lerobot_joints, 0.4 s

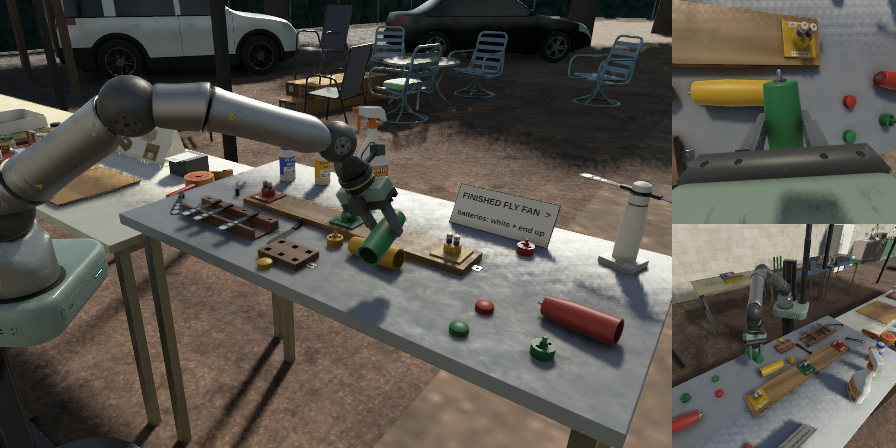R joints 16 51 35 66 -31 43 144, 795 45 115, 47 11 -88, 74 -60 32, 44. Torso joints 501. Base. Camera 683 -922 566, 1 91 -41, 100 -1 0
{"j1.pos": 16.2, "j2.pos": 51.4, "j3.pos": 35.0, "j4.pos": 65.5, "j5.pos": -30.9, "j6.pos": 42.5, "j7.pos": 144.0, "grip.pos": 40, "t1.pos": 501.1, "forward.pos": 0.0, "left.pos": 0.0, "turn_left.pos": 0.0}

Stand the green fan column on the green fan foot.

{"j1.pos": 22.8, "j2.pos": 46.0, "j3.pos": 42.4, "j4.pos": 78.7, "j5.pos": -23.7, "j6.pos": 23.9, "j7.pos": 145.5, "grip.pos": 29, "t1.pos": 501.0, "forward.pos": 0.0, "left.pos": 0.0, "turn_left.pos": 0.0}
